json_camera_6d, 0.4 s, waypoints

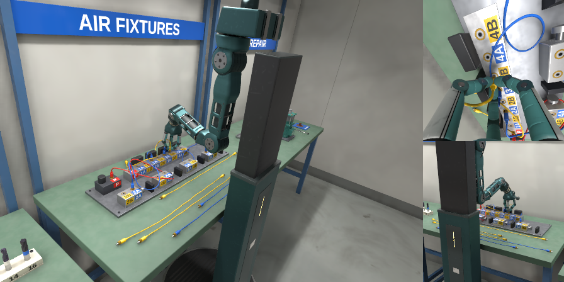R -223 34 1421, -21 88 43, 12 46 -88, 6, tips 0 -10 150, 9 5 150, -11 6 151. Base. Camera 730, 12 -90 -41
{"arm": {"position": [-0.223, 0.034, 1.421], "rotation": [0.970, 0.131, 0.205, 0.125, 0.458, -0.880], "gripper": 0.006, "thumb": [0.000, -0.010, 0.150], "index": [0.009, 0.005, 0.150], "middle": [-0.011, 0.006, 0.151]}, "base": [0.000, 0.000, 0.000]}

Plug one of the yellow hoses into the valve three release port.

{"arm": {"position": [-0.209, 0.033, 1.415], "rotation": [0.970, 0.130, 0.206, 0.125, 0.460, -0.879], "gripper": 0.016, "thumb": [0.000, 0.009, 0.139], "index": [-0.016, -0.009, 0.131], "middle": [0.016, -0.009, 0.131]}, "base": [0.000, 0.000, 0.000]}
